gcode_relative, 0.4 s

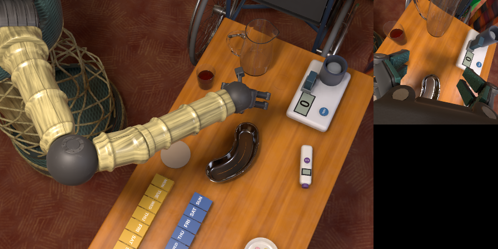R 676 -543 951, 33 38 -86, 82 -57 6, 112. Camera 325 -1213 2389, 9 40 -91, 95 -30 -4

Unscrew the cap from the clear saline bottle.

G91 G1 X-85.4 Y28.7 Z-16.5 A-17.9 B13.3 C15.3 S111.9
